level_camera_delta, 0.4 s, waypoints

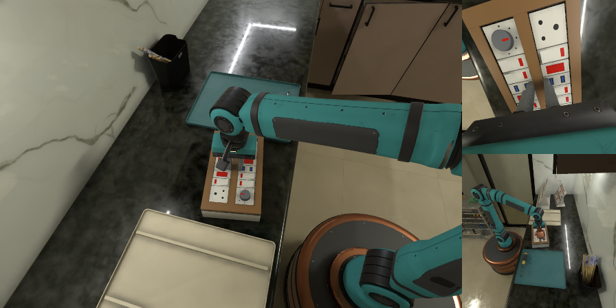R -5 621 388, 0 100 0, -99 0 10, 19. Base. Camera 692, -2 82 57, 100 3 0

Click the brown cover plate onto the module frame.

R500500501500500500515 B500500500
